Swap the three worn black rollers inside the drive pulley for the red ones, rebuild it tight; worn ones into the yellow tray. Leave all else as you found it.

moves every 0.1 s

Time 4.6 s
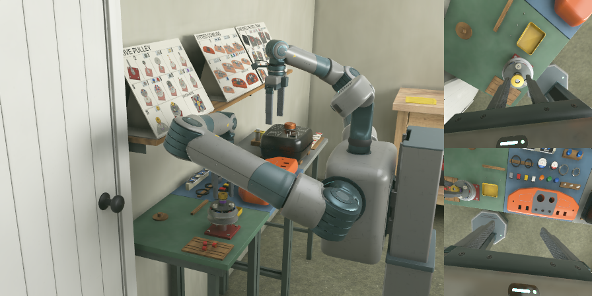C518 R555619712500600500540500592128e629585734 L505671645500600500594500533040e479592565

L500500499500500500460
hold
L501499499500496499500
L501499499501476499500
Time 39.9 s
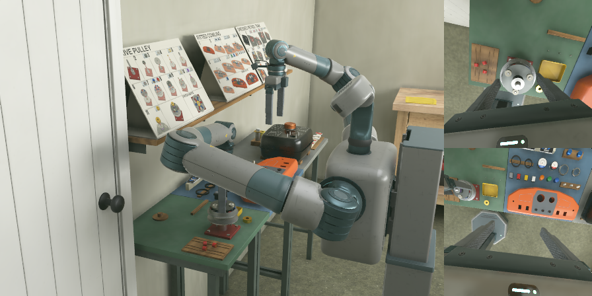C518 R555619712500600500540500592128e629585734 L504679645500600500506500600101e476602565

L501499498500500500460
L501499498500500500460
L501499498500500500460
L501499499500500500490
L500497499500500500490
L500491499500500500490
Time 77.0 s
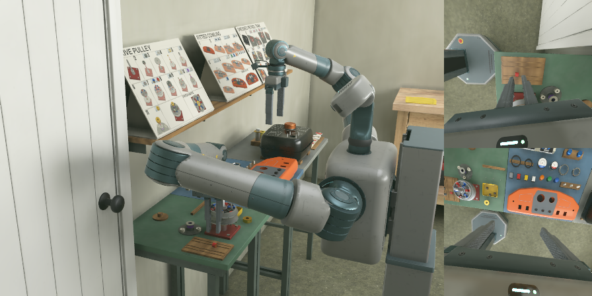C518 R555619712500600500540500592128e629585735 L496690613500600500405500531021e470601535

L497521487500528500500
L499511494
L500505497
L501501499500501500500
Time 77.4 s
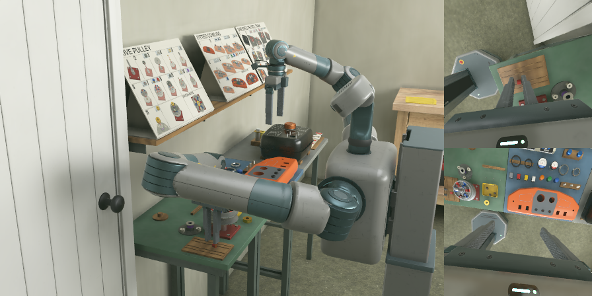C518 R555619712500600500540500592128e629585735 L495695610500600500415500553021e469606532

hold
hold
L500507499500504500500
L499514499500508500500
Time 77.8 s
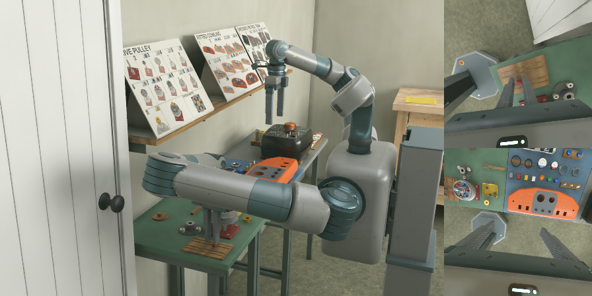C518 R555619712500600500540500592128e629585735 L496696610500600500416500555021e468606533

L499515499500508500500
L499511499
hold
hold
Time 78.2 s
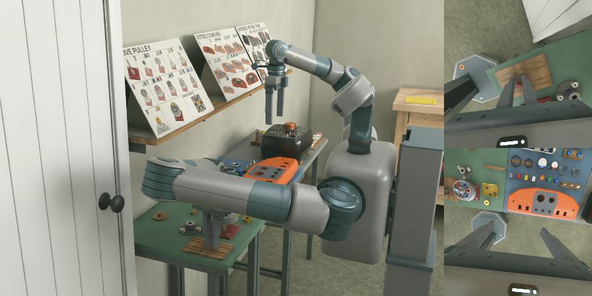C518 R555619712500600500540500592128e629585735 L495700610500600500420500560021e468609533

hold
hold
L500500499500500500479
hold
hold
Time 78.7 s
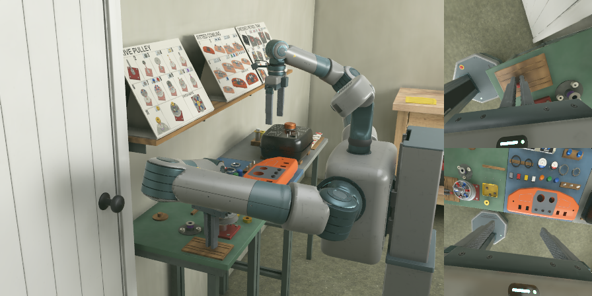C518 R555619712500600500540500592128e629585735 L495700610500600500420500560011e468609533

L501499499
L502493500500498500500
L503482502500496500500
L508469510500483500500e506477510
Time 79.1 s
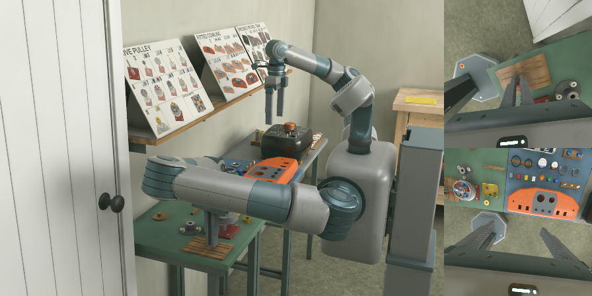C518 R555619712500600500540500592128e629585735 L495698610500600500419500558011e468608533

L516458523500464500500e510467524
L524451535500446500500e516458538
L529447543500434500500e522453547
L531446546500430500500
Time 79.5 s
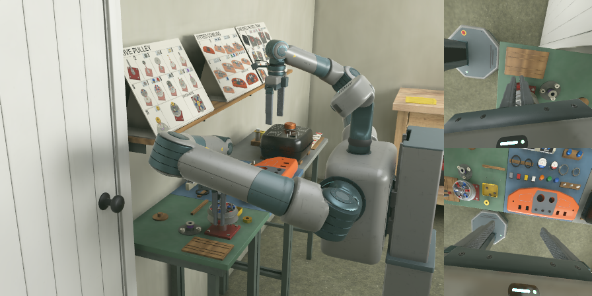C518 R555619712500600500540500592128e629585735 L502682622500600500400500504011e472596543

L531447546500428500500
L529460541501435500500
L523480533501447500500
L516503522501464500500
